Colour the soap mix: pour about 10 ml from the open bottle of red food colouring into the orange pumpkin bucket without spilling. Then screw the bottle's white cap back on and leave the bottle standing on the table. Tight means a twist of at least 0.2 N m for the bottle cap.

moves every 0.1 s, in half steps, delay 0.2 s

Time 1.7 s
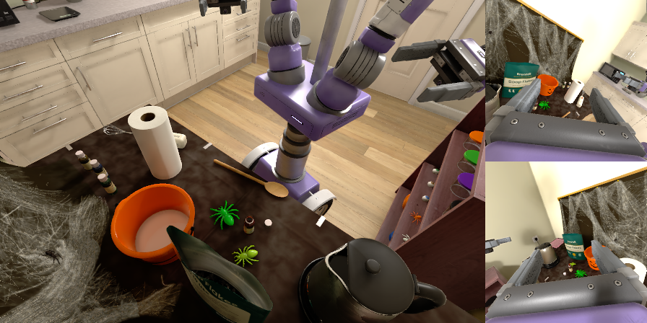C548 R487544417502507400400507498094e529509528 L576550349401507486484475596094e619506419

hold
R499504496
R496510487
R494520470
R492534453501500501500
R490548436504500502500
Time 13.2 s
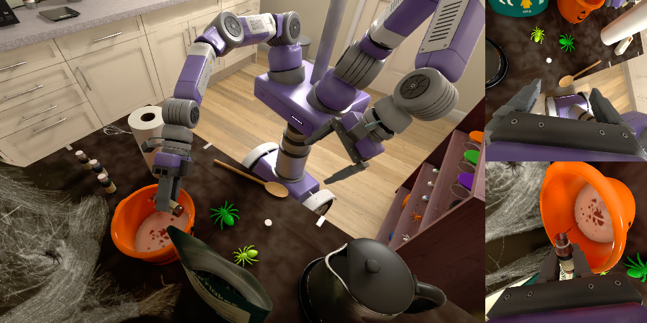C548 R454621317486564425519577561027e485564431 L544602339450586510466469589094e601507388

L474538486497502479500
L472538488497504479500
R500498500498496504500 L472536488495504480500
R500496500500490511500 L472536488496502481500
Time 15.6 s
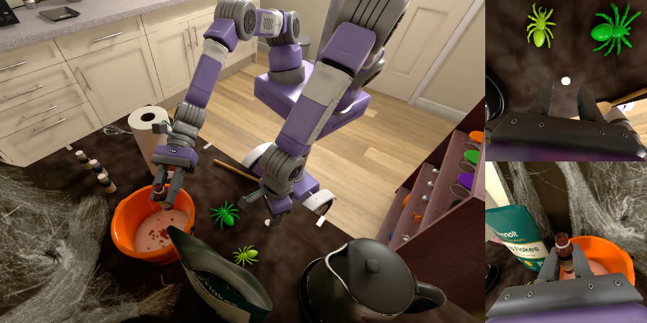C548 R454612317482531407402502519027e495553427 L520648327500600501467499594046e554532363

hold
hold
hold
R508498506500498500500 L500506500
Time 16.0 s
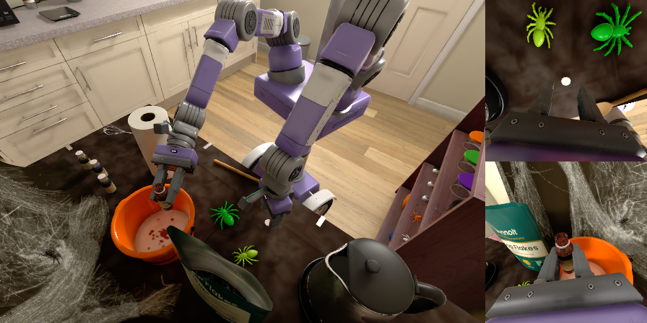C548 R454612317482531406402500519027e495554427 L520648327500600501467499594046e554533363

R518494513500496500500 L500516500
R533492521500492500500 L500528500
R547494527500484500500 L501538499
R557500529500478500500 L501538499
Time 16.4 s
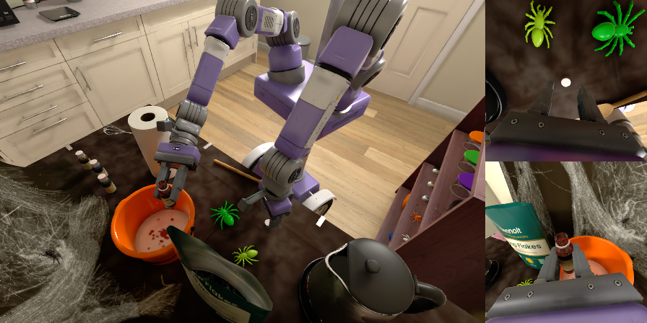C548 R458611320485530406401500515027e496549428 L520652328500600501467499594046e553535362

R560510529500474500500e498480513 L500534500499500499467
R560516526500474500500 L500524500
R559522525501474499500 L500516500
R556526525501472499500 L500508500
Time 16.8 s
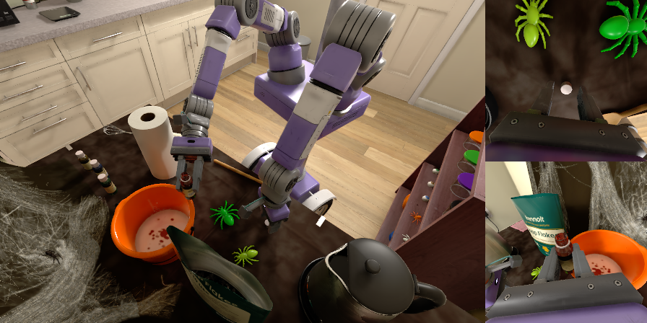C548 R471613326502530405400499498027e495545431 L520659327501600500467500594038e550539360

R554528523500472500500
R554532523500474500500
R556534522500474500500
R553532522500474500500
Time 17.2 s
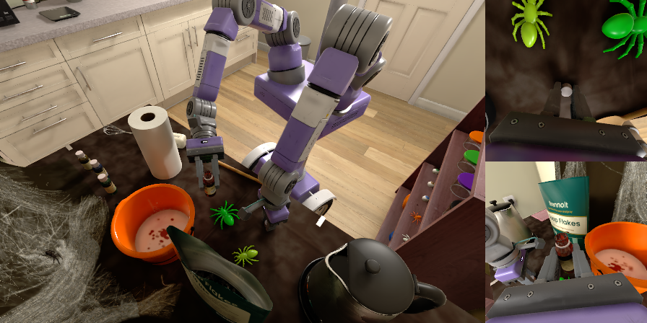C548 R483619331521531407403500478027e493546432 L520660327501600500467500594022e550540360

R552534520500472500500
R552536520501472499500e501526486 L500494500
R552536520500474497500e505526485 L500484500
R553534522500474500500 L503466497
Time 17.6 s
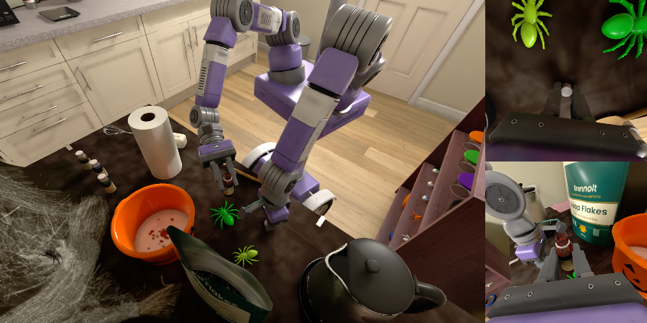C548 R493626335538531413408500460027e492550431 L520660327501600500467500594022e550540360

R550536522500474500500 L504450496499502501500
R549536520500474500500 L508434488494506505500
R547538522500476500500 L509426481491510508500
R543540520500484500500 L506422492488514511500
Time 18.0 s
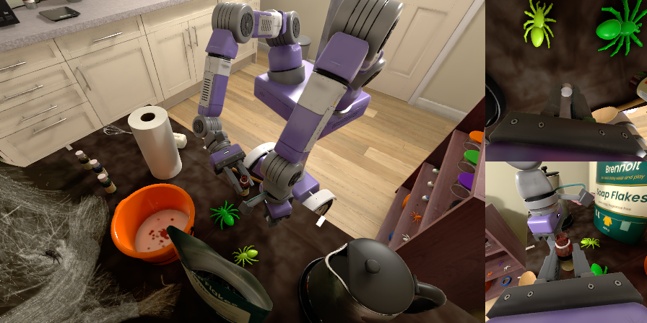C548 R506635340556531423419500441027e493557427 L521649326498600498469502595022e555532363

R536544515500490500500 L500426511485518514500
R526544511 L487446539484518515500
R514540506 L475472564485518514500
R506532503 L468490577487516512500
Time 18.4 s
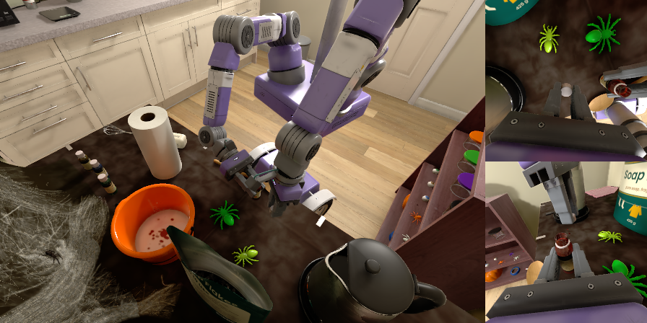C548 R514644344563531429425500434027e493564424 L521634329487598488480509598022e564520370

R501526501e504520493 L469500575488514511500
R500520500 L478512561493510507500e463488545
R501514499 L484520545e456498532
R500508500 L491522522e468506513
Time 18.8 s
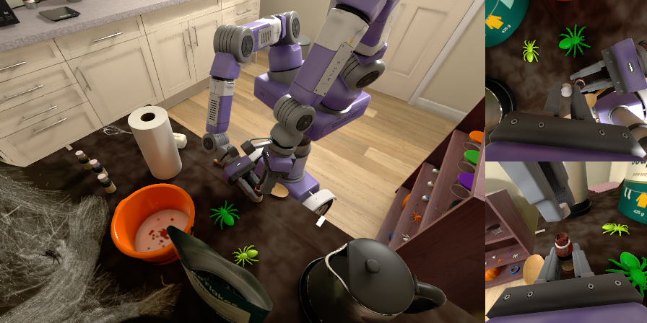C548 R515650344563531429425500434027e494569423 L515633344478596482489516598022e560515381

L497520508e482508501
L501512501500500500500e492506497
R500500500 Le499502499
hold
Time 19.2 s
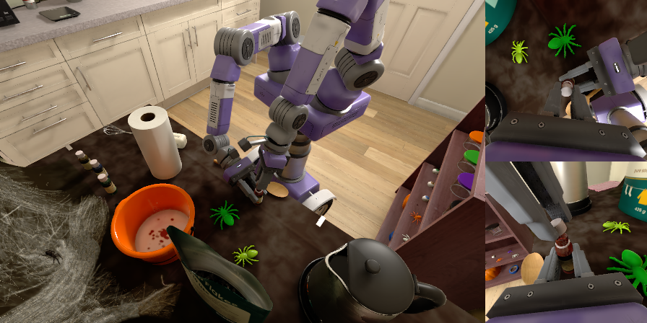C548 R515651344563531428425500434027e494569423 L514637347478596481490517598022e555516383

hold
hold
L501504501
L503506503
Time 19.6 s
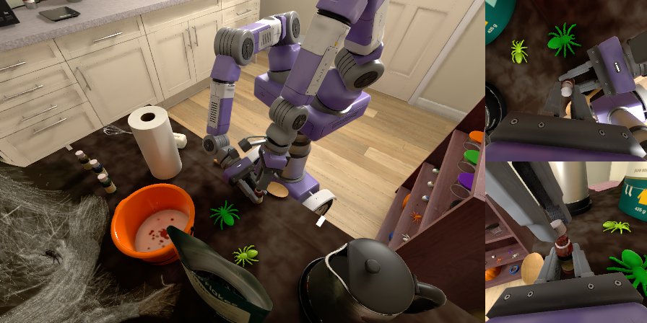C548 R515651344563531429425500434027e494570423 L514637347478596481490517598022e555516382

L503508503
hold
L499504499
L497502497
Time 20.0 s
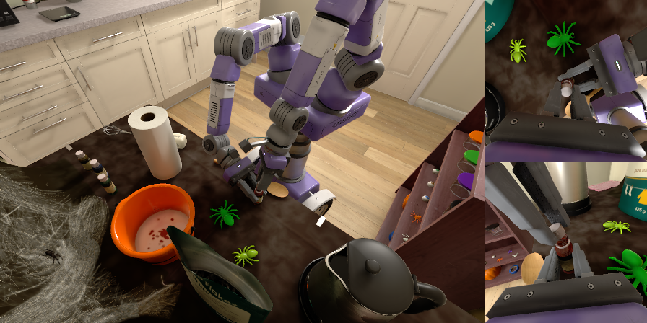C548 R515651344563531428425500434027e494570423 L514639348478596481490517598022e554516382

L497502497501500499500
L497502497504500493500
L499502499510500488500
L500504500515500484500
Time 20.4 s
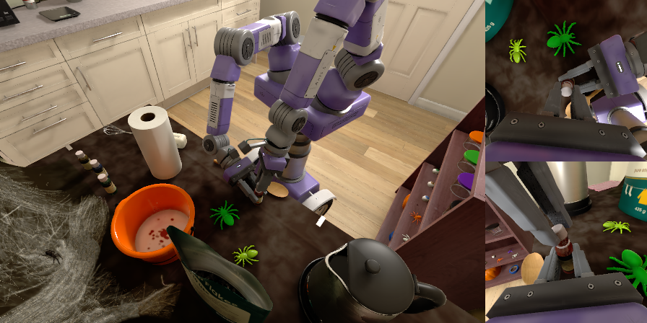C548 R515651344563531428425500434027e494569423 L514639347479596482490516598022e554517382

L500504500518500481500
L500504500518500478500
L500504500515500481500
L500506500509500489500
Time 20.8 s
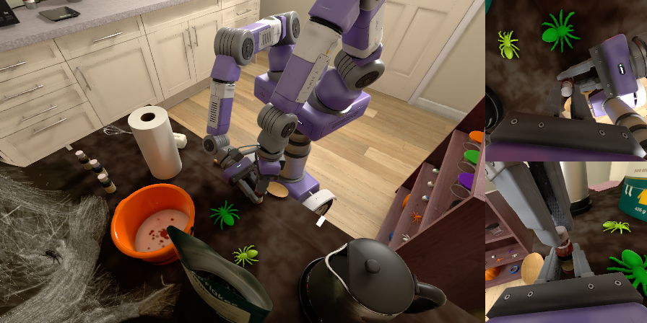C548 R515651344563531428425500434027e494569423 L514640347495600495491504600022e551521379

L501508501504500496500
L501508501503500497500
L500510500
L501512501
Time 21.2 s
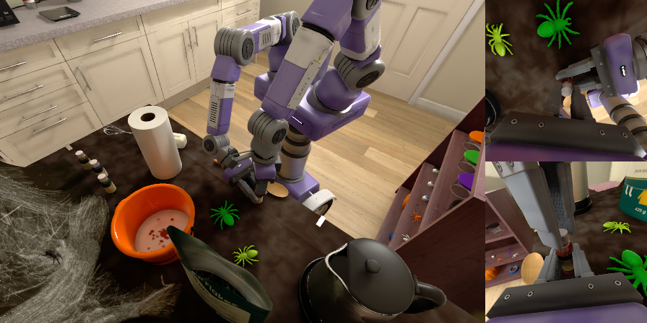C548 R515651344563531428425500434027e494570423 L514641347500600500492500600022e549523377

L500500500
hold
hold
hold
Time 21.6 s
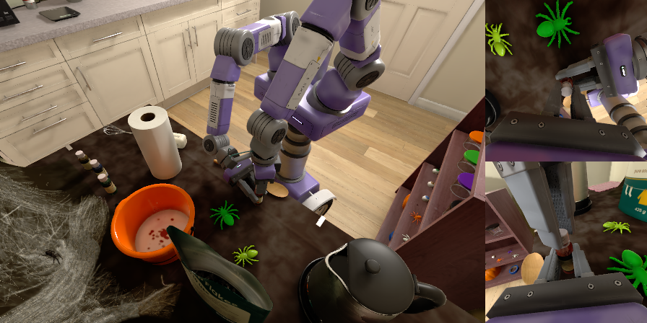C548 R515651344563531428425500434027e493570423 L513641347500600500492500600022e549523377

hold
hold
L501500501500524500500
L503500500500552500500
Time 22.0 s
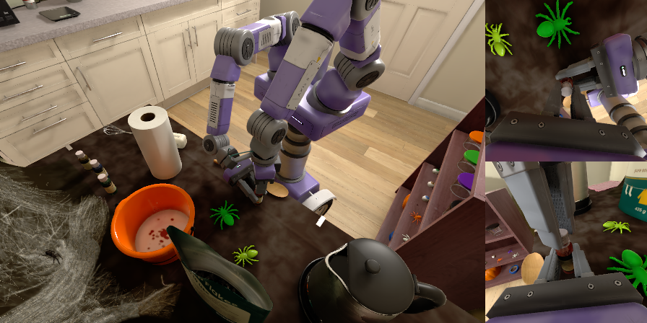C548 R515651344563531428425500434027e494570423 L513641347500600500491500600022e549523377

L501502499500578500500
L501502499500596500500
L500502500500604500500
L500502500500606500500
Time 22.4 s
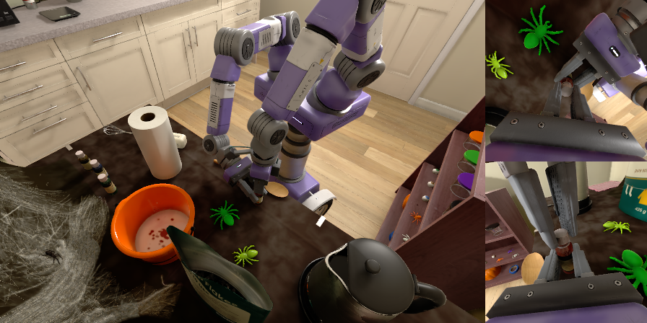C548 R515651344563531429425500434027e494570423 L514641347500600500536500593022e551523375

L500502500500606500500
L500502500500606500500
L500502500500606500500e524510473
L500502500499606499500
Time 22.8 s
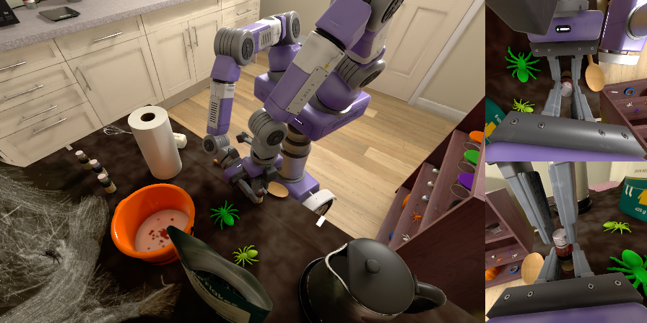C548 R515651344563531428425500434027e493570423 L513641347500600500592500538022e555524370

L500502500499606499500
L500502500501606499500
L500502500501606499500
L501502501500606500500
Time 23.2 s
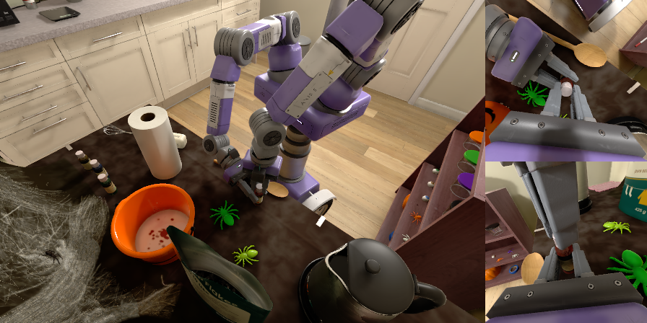C548 R515651344563530428425500434027e493570423 L513641347500600500591500459022e560526365

L501502501499606499500
L501502501499608499500
L501502501500608500500e519516479
L501502501500606500500
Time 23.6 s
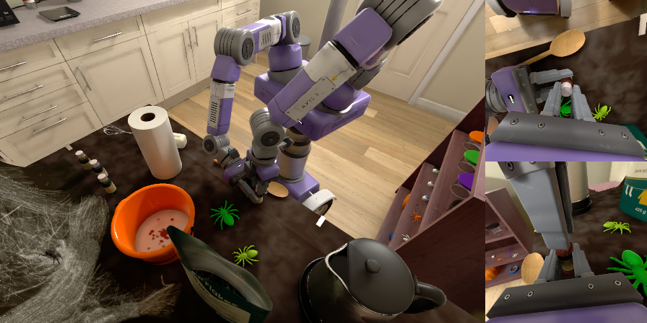C548 R515651344563531428425500434027e494570423 L513641347500600500523500403022e565529360

L501502501499606499500
L501502501499606499500
L501502501500606500500
L501502501500606500500
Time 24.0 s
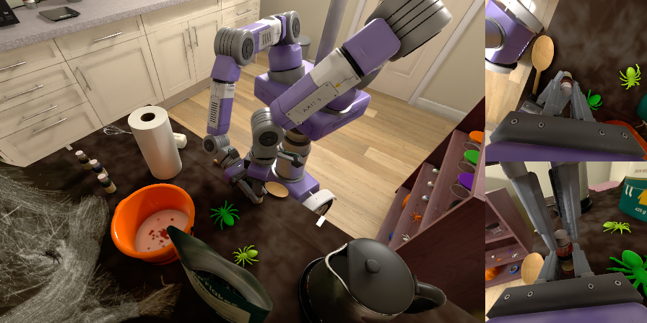C548 R515651344563531428425500434027e494570423 L513641347500600500454500411022e567532357

L501502501499606499500e516518482
L501502501499606499500
L503502500500606500500
L503502500500606500500
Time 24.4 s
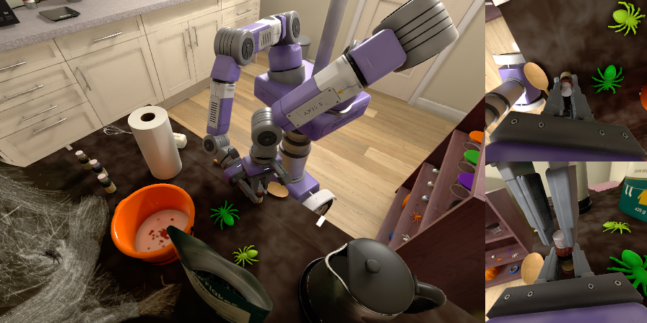C548 R515651344563531428425500434027e493570423 L513641347500600500402500482022e572536353

L503502500500608500500
L501502501500608500500
L503502500500606500500
L503502500500604500500e515522486
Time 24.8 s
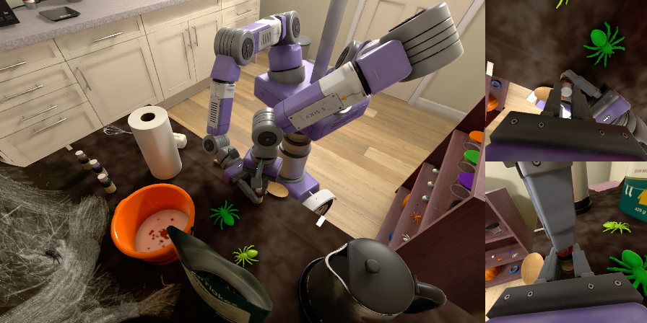C548 R515651344563531428425500434027e494570423 L513641347500600500414500551022e574539351

L503502500499598499500
L500502500501588499500
L500502500501564499500
L501502501500538500500e506514492
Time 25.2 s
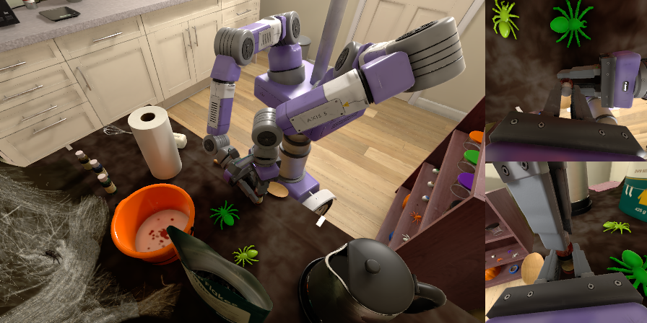C548 R515651344563531428425500434027e494570423 L514641347500600500473500596022e577542348

L503504506501528499500e519538479
L501506507501528499500e540598458
L500504506501524499500e550660448
L500502500e541644465
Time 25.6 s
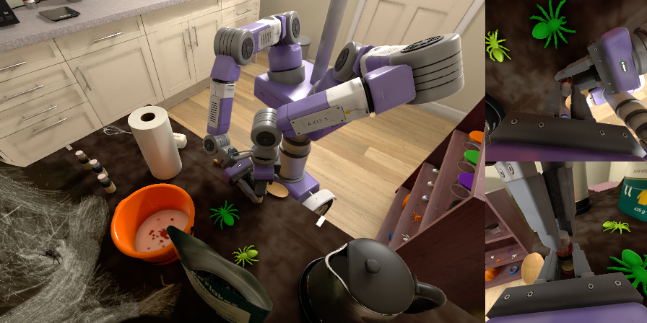C548 R515651345562530428424500435027e493569423 L514641347501600500503500600022e579547345

Le519572488
L500502500500502500500
hold
hold
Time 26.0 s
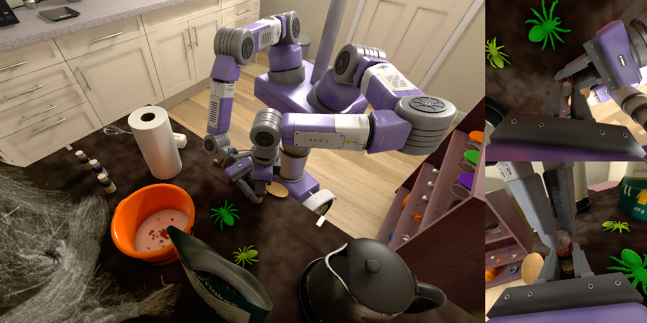C548 R515651344562531428424500435027e493569423 L514641347500600500510500600022e587571338

L500502503500502500520
hold
hold
hold
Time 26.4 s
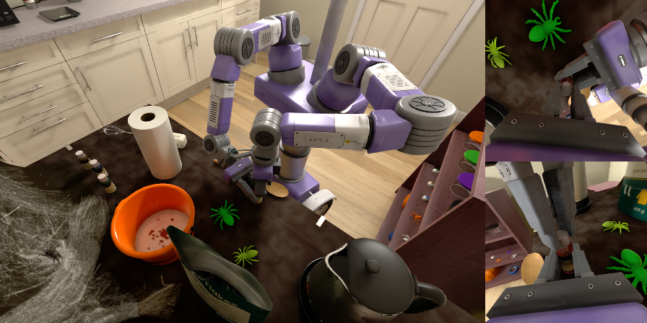C548 R515651344562531428424500435027e493569423 L514641347500600500510500600024e587571338

L499500499
hold
L500500500
hold
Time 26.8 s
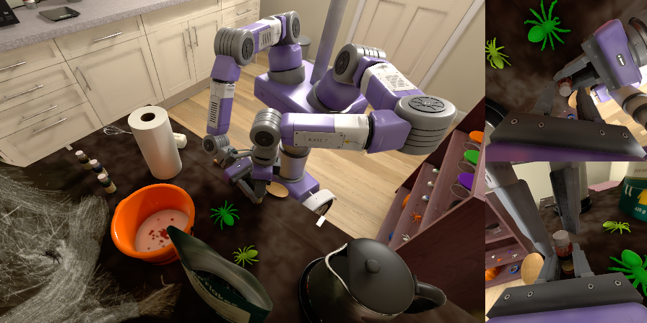C548 R515651344563531428425500434027e494570423 L514642347500600500511500599042e587571338

R500500500500500500531 L500496500e504508499
L500488500e504510499
L501476499501498501500e506500500
L504458499498496504500e515482502
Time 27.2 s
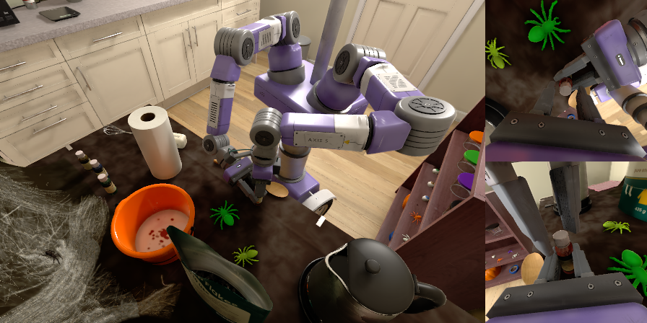C548 R515651344563531428425500434034e494570423 L514640347500600500511500599042e587573338

L507444499496492507500e525470504
L514444498490484512500e539464507
R497500503 L521448497488478517500e553462510
R491496511 L530452494488476519500e563464515
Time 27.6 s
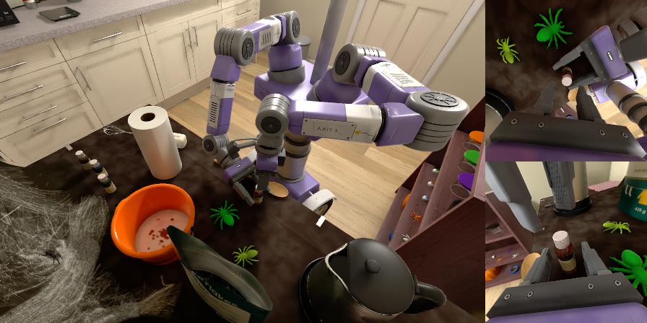C548 R515651344563531429425500434058e494569423 L515631347496600497506503600042e590569339

R481490523 L536456494487478518500e566468518
R467478538 L537462496487478518500e563474521
R459466547 L530468497490482515500
R459456547 L523478498494490508500
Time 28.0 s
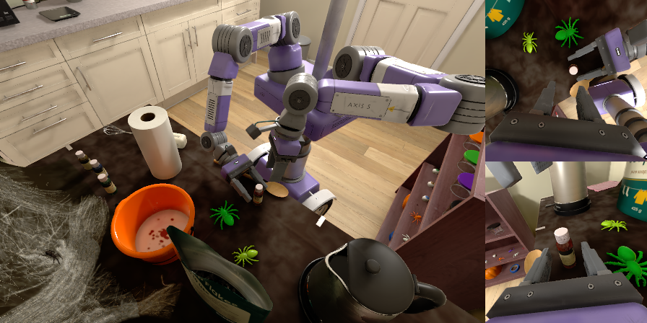C548 R512650348563531428425500434058e492568424 L522621346483597485487513598042e604561342

R465456538 L514486498497496503500
R476466525
R488480514
hold
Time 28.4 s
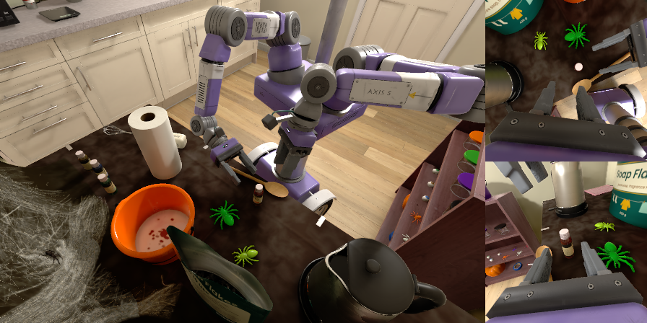C548 R504641357563531428425500434058e487558430 L526616345479596479479516596042e612558345

R499498501
hold
hold
hold
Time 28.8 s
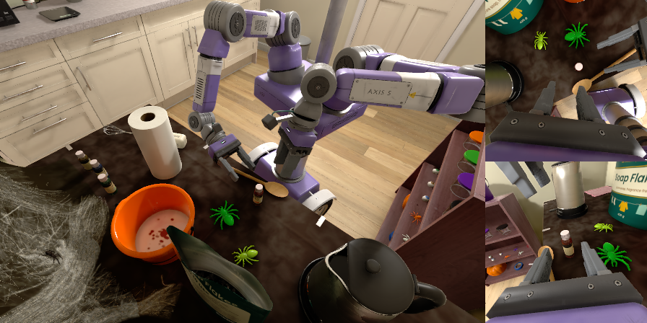C548 R503639359563531429425500434058e487556432 L526616345479596480479516597042e612557345

hold
hold
hold
hold
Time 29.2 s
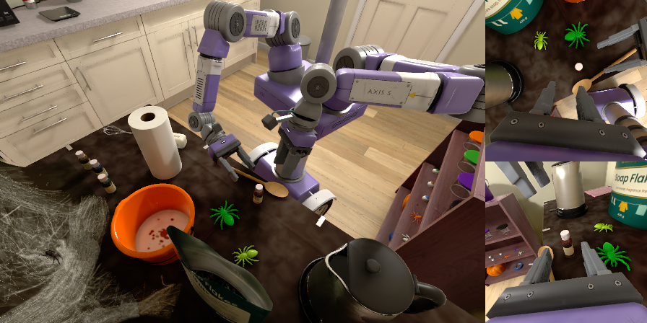C548 R503639358563531429425500434058e487556432 L526616345479596480479516597042e612557345

hold
hold
hold
hold
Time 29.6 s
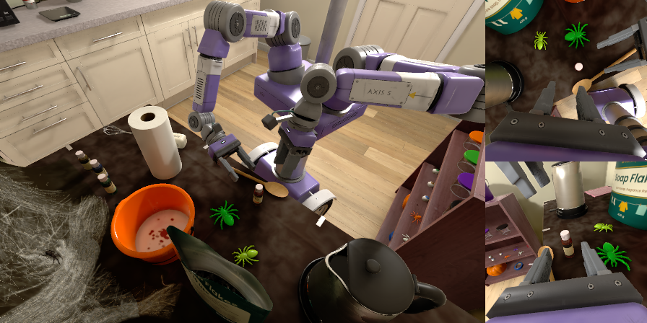C548 R503639358563531429425500434058e487556432 L526616345479596480479516597042e612557345

hold
hold
hold
hold
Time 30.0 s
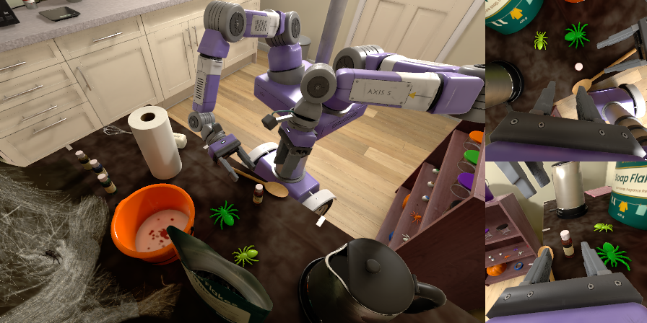C548 R503639358563531429425500434058e487556432 L526616345479596480479516597042e612557345

done
